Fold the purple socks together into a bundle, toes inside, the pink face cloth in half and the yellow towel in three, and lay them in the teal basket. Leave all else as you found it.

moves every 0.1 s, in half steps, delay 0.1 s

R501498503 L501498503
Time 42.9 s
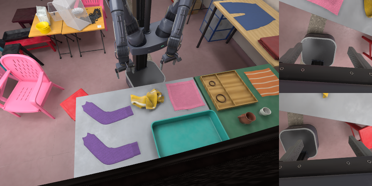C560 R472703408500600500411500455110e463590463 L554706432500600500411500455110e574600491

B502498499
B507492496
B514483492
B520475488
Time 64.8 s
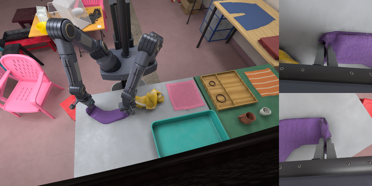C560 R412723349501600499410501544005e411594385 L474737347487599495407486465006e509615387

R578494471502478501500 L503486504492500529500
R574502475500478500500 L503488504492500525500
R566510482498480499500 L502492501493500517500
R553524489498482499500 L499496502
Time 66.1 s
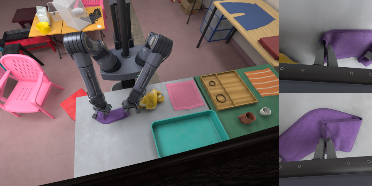C560 R437732342500600500402500518005e428602373 L475735347468594489412466467006e526615385

hold
R501494503500498500513
R499490502500498500525
R499486502
R499482502
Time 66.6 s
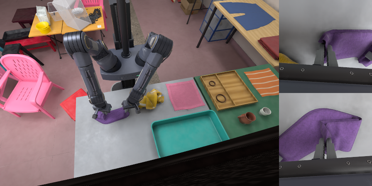C560 R437731342500600500401500517008e428601374 L475735347468594489412466467006e526615385

R493464501
R483446498
R467434494500492500500 L499496502501504498500
R451438490500482500500 L496488500505508496500
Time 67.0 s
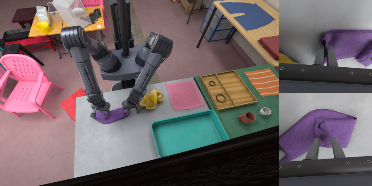C560 R435723341500600500401500517030e423596381 L475735347468594489412466467006e525615385

R425446484500466500500 L484470496506512492500
R407458479500452500500 L470450493508514488500e478488509
R397466478500446500500 L458438490509518487500e468488510
R395472477500444500500 L451436486510518485500
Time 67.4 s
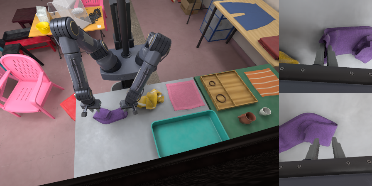C560 R419713337500600500400500490030e410593387 L470728346473596497407474473006e521613387

R402478481499442502500 L443448484506520480500
R408482482499438502500 L431460485501522476500
R421486484500438500500 L423474487498522474500
R431490485500442500500 L423480492495520475500
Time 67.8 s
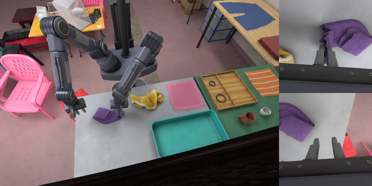C560 R399709333500600500413500451030e400595389 L458718342488599503402488487006e505614388

R439492487499442502500 L421484495492520476490
R445492489499442502503 L421488500492520476500
R453494491500444500500 L431500503492518480500
R461498493500446500506 L444510505494516486500
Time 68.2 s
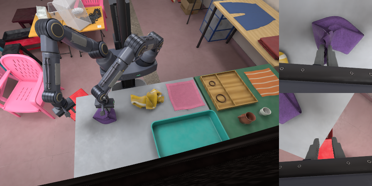C560 R386707330500600500439500420030e394598389 L441715341506600499400506501006e486622391

R469498495500448500500 L452522506496514491500
R473498495499452502509 L458532507497512492500
R475498496497456501500 L461540509497512492500
R479498496500460500500 L466544509497512494500
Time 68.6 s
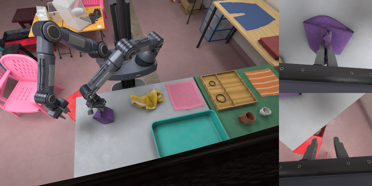C560 R380707328500600500467500405039e391600389 L432719342512599496401512509005e478629392

R486498497500464500500 L474542511497510494500
R491498500500468500500 L479540510497508494500
R495498502500480500500 L487524507497506496500
hold
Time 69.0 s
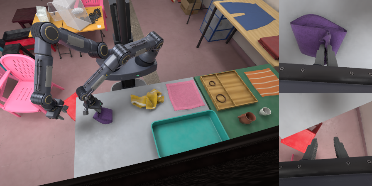C560 R376708328500600500496500400039e388601389 L426729344517598493403518516005e470639394

hold
hold
hold
hold
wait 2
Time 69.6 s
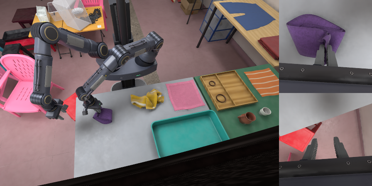C560 R376707328500600500496500400039e388601389 L425730344517598492403518516005e470639394

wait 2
L498496504501500503510
L495492504501500503521
L494488503503500504500
L492488503502500505540
L492490503502500505529
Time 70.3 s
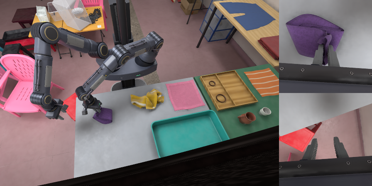C560 R376707328500600500496500400039e388601389 L424728344516599493403517516017e471639394

L491492504502502505533
L490500506502502505500
L491508504501500507500
L495522504
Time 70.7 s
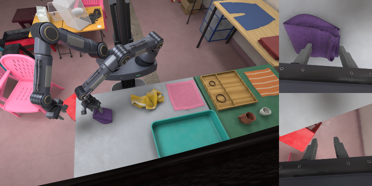C560 R376707328500600500496500400039e388601389 L422728344511599495402512517065e471638393

L498532504
L499538502
L502534501500500500490
L506520501
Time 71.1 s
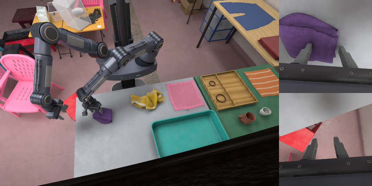C560 R376707328500600500496500400039e388601389 L421734344510599495402511517065e470643393

L511508501499500502479
L513502500
L516502499500500500469
L513502500
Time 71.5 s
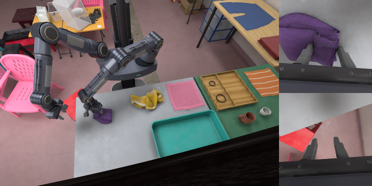C560 R376707328500600500496500400039e388601389 L423736344510599495402511516045e471642392

L512502502500500500490
L512504502500500500490
L514504503502500501490
L515504501502500501490
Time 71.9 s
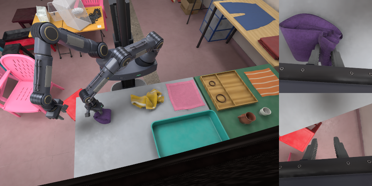C560 R376707328500600500496500400039e388601389 L425735343510599494402511517019e473640392

L515504501501500503491
L512504502500500500492
L507504504500500500494
L503506506500500500495
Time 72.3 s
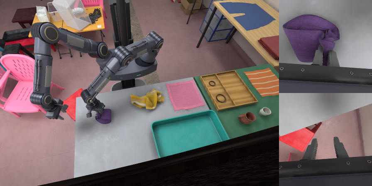C560 R376707328500600500496500400039e388601389 L427735343510599494402510517010e474639391

L503506506500500500495
L504506505501500498495
hold
hold
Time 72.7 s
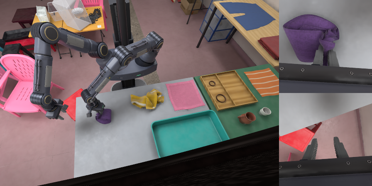C560 R376707328500600500496500400039e388601389 L427735343510599494402511516009e474639391

L512480504503506504500
L521452499504512505500
L531426496505514507500
L536418496507516508500
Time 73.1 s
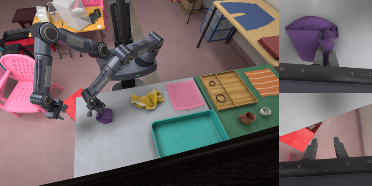C560 R376708327500600500496500400039e388601389 L430729343507600496403508522009e479631390

L540418496506518510500
L547422495506520510500
R509498505500496500500 L564424495503524506500
R517498507499492502500 L579428496504528502500
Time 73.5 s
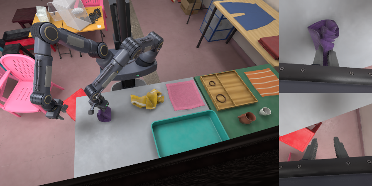C560 R376707328500600500497500400039e388601389 L438713341500600499406500534009e493619390

R532496512497488501500 L591432498502530501500e581448504
R545494517498490499500 L595436500500528500500e584452507
R560492520500490500500 L600442502500528500500
R570492521500490500500 L599446504501526498500
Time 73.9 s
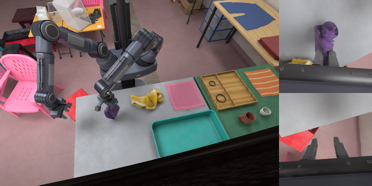C560 R383707330500600500504500400039e390598391 L456700340499600500414500551009e510608392

R581494526500490500500 L606452503501526498500
R586492529500492500500 L603458506500524500500
R594492531500492500500 L606462508500524500500
R601490532500492500500 L608466509500524500500
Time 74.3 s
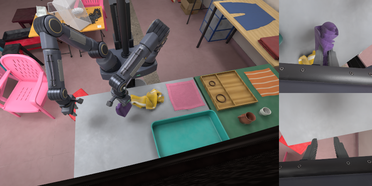C560 R400706335500600500511500401039e395594394 L478690341499600500425500566009e526600398

R602492533500492500500 L608472509501522498500
R606492535500492500500 L610476510501522498500
R608492536500492500500 L607480510500522500500
R608492536501492498500 L606484512500520500500
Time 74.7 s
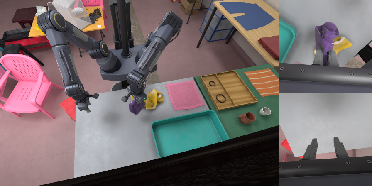C560 R418705340499600500516500401039e399592395 L497686342500600500434500575009e537597404

R610492535501492498500 L608486513500520500500
R606492535500494500500 L604490513500518500500
R596492532500494500500 L594494510500516500500
R580494528 L576496510501514498500
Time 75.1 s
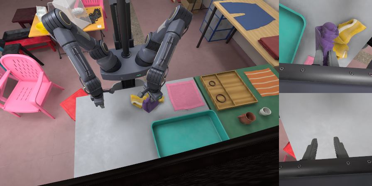C560 R443703348499600500521500402039e408591393 L521683345499600500446500584009e550595413

R546496515 L544498507
R515498506
hold
L499498502
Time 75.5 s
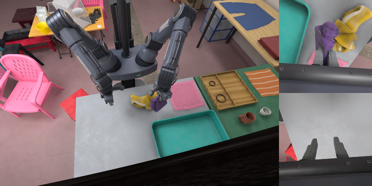C560 R451702351500600500522500402039e410591391 L529683346500600500450500587009e552595414

hold
hold
hold
R499500502
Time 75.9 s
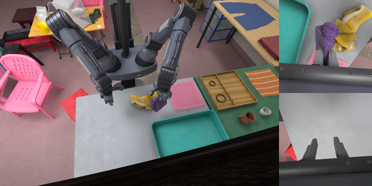C560 R451702351500600500522500402039e410591391 L529683346500600500450500586009e552595415

hold
hold
hold
hold
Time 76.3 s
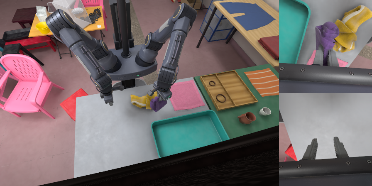C560 R451703350500600500522500403039e410591391 L529683346500600500450500586009e552595415

hold
hold
hold
hold
